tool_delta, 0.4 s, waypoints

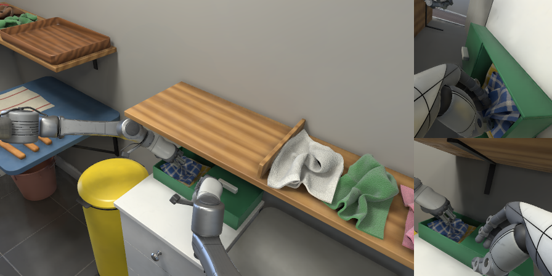R 22 744 694, -27 85 45, 42 -32 85, 24, tips 15 31 134, 25 71 136, 6 71 135, -11 44 72. L -63 831 944, 38 79 49, -83 5 56, 20, tips 16 -33 134, 26 -69 136, 7 -69 135, -11 -44 69. Base. Camera 1637, 4 60 80, 100 -7 0

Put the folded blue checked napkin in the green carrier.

R500500500500500500501t500499500i500500500m500500500r500500500 L498505496497500502501t500501500i500500499m500501500r500500501
